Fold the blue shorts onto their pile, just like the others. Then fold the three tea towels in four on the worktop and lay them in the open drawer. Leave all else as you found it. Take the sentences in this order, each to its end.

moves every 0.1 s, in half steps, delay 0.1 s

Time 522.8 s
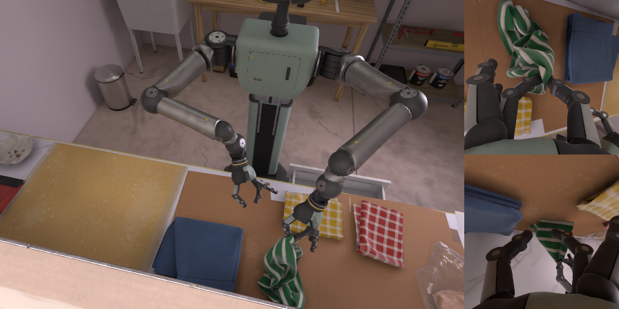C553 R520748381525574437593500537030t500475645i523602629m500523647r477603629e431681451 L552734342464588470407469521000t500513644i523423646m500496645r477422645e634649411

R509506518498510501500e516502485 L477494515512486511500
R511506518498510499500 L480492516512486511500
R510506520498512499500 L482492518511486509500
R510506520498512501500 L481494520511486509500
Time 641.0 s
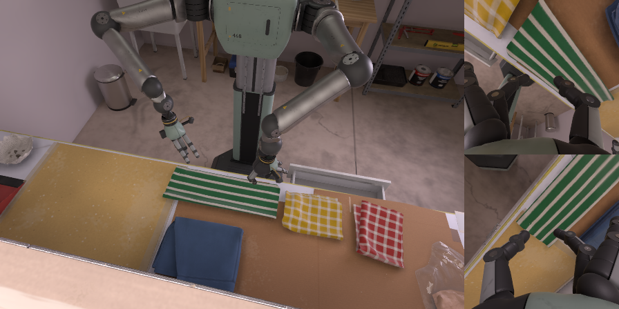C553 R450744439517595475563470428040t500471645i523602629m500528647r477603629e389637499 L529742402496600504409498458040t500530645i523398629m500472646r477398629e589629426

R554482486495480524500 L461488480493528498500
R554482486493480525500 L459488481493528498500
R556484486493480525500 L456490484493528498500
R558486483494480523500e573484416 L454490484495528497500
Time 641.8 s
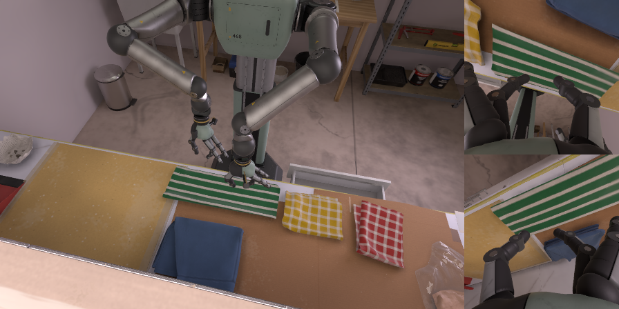C553 R475739431496595468589489457040t500471645i523602629m500528647r477603629e416632467 L507738395500600496400500499040t500530645i523398629m500472646r477398629e565627427

R570492484495476510500e572494454 L438494502494524500500
R564494483496478509500 L440496503494520502500
R556494486496482507500 L447496505496516501500
R549496488497486505500 L456496505496514501500
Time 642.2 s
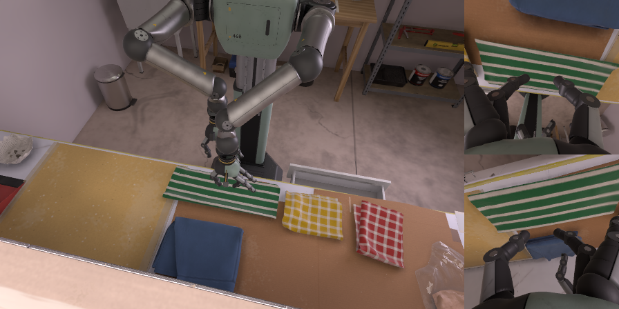C553 R489737427495593464596494472040t500471645i523602629m500528647r477603629e430631459 L494737395499600493401500515040t500530645i523398629m500472646r477398629e553627431

R535496492497488505500 L466496506498510501500
R526496495497490503500 L474498505498508501500e476518509
R516498499 L487498504e488516503
R507500502500500500500 L499498502e496510501
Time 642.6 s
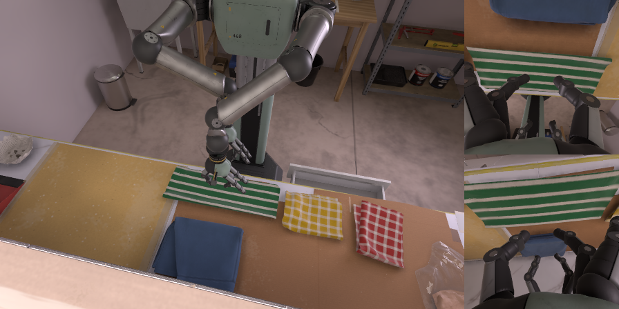C553 R495737425495593462598496479040t500471645i523602629m500528647r477603629e435632456 L488737395498600492402500521040t500530645i523398629m500472646r477398629e549629432

hold
R501498502
hold
R501506502e500506500 L501506502e494512502
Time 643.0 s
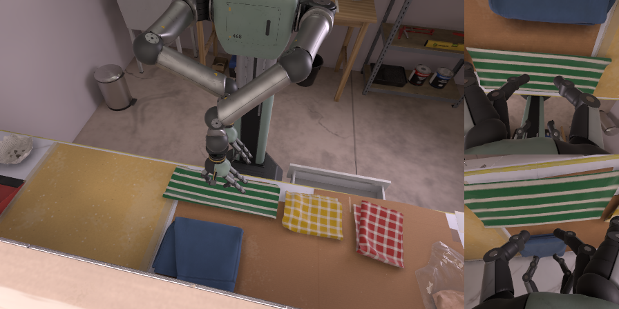C553 R495737425495593463598496479040t500471645i523602629m500528647r477603629e436632456 L488737395498600492402500521040t500530645i523398629m500472646r477398629e549629432

R501520502e500520500 L501520502e494526502
R501534502e500536500 L501534504e496540501
R501544502e500546500 L503544503e496548501
R502552501e500554500 L502552501e494556502
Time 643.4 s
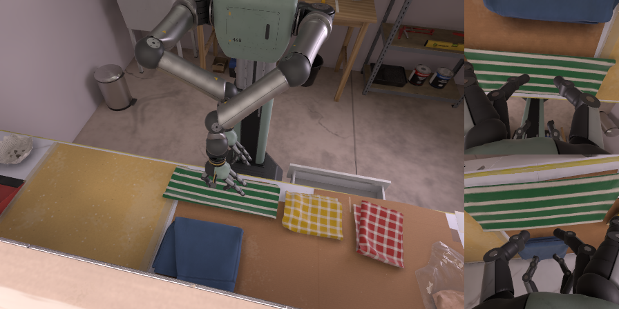C553 R495743425495593463598496479040t500471645i523602629m500528647r477603629e436636456 L488743395498600492402500521040t500530645i523398629m500472646r477398629e548634432

R502546501e500548500 L502546501e494550502
R501536504e498540501 L503536503e496542501
R501530504e498532501 L501528504e497538503
R501532504e498536501 L501532504e496540501
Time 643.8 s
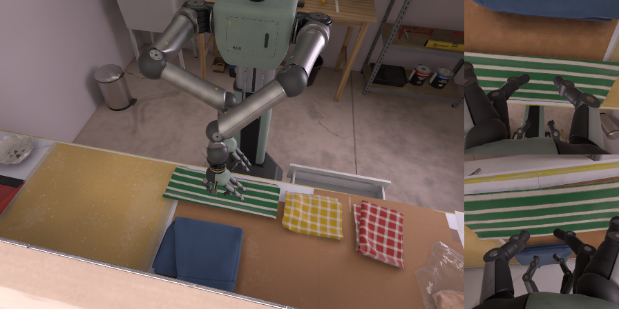C553 R495754425495593463598496479040t500471645i523602629m500528647r477603629e436648456 L488754395498600492402500521040t500530645i523398629m500472646r477398629e548646432

R501536502e498542501 L501538502e494544502
R501542502e498544501 L502542501e496546501
R502540501e500542500 L502540501e497544503
R502536501e500540500 L503536503e498544501
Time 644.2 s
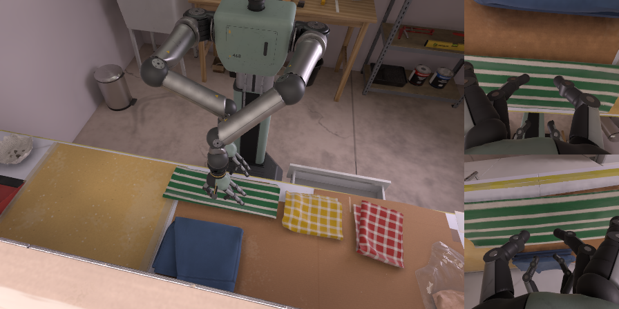C553 R495762425495593463598496479040t500471645i523602629m500528647r477603629e436654456 L488762395498600492402500521040t500530645i523398629m500472646r477398629e548652432

R501528502e498536501 L501528504e498540501
R501516502 L501514504e498524501
L501502502
hold
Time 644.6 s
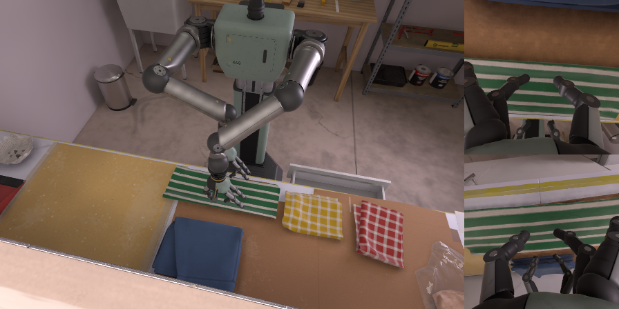C553 R495767425495593463598496479040t500471645i523602629m500528647r477603629e436661456 L488767395498600492402500521040t500530645i523398629m500472646r477398629e549659432

hold
hold
L502500501
R501502502 L502502501
R502506499 L503506503
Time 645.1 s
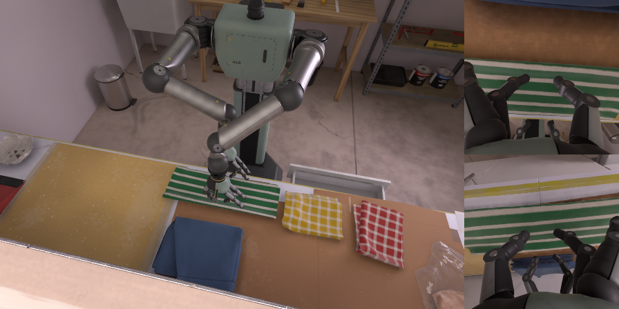C553 R495767425495593463598496479040t500471645i523602629m500528647r477603629e436661456 L488767395498600492402500521040t500530645i523398629m500472646r477398629e549659432

R501512498 L503512503
R499518496 L504518501
R499520496 L504522501
R499520498 L502522501
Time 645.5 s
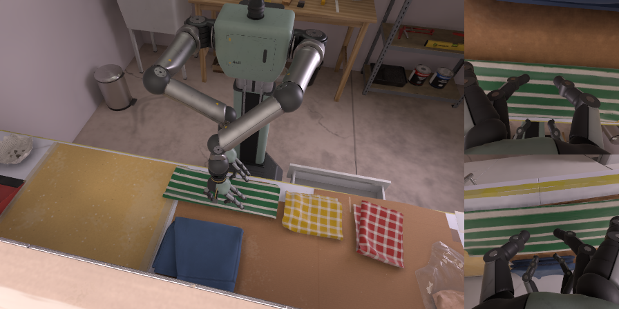C553 R495770424495593463598496479040t500471645i523602629m500528647r477603629e436664456 L488771395498600492402500521040t500530645i523398629m500472646r477398629e548662432

R502520499 L502520501
R502522501 L501520504
R501520502 L501518504e497528503
R501514502 L502514501e496528499
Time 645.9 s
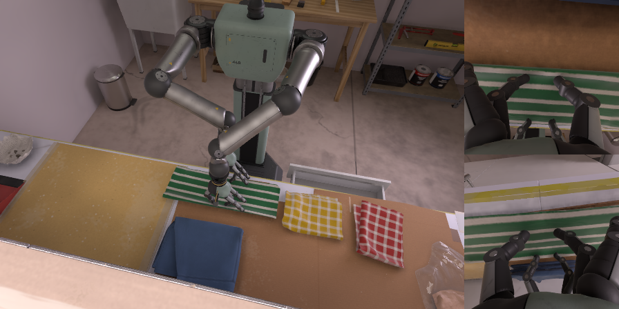C553 R495775424495593463598496479040t500471645i523602629m500528647r477603629e437668456 L488776395498600492402500521040t500530645i523398629m500472646r477398629e547666432

R501508504 L502508501e499520502
R501508504
L502506501
Rt500499501
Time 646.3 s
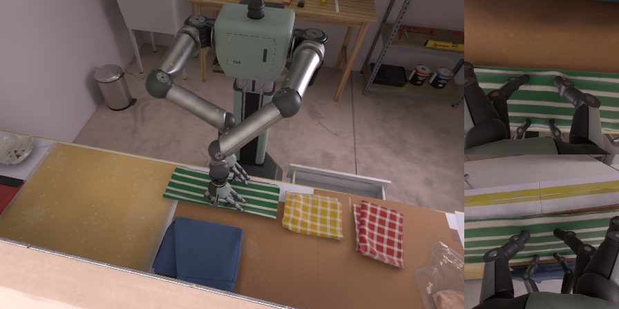C553 R495776424495592462598497479039t500471644i523602629m500528647r477603629e437668456 L488776395497600491402499521040t500529644i523398629m500472646r477398629e548668432

Lt500501501
Rt500502501m500497500 Lt500498501m500503501
Rt500504500m500495500 Lt500496500m500504500
Lt500496500m500505500
R502508501t500504500m500495500 Lt500495500m500505500
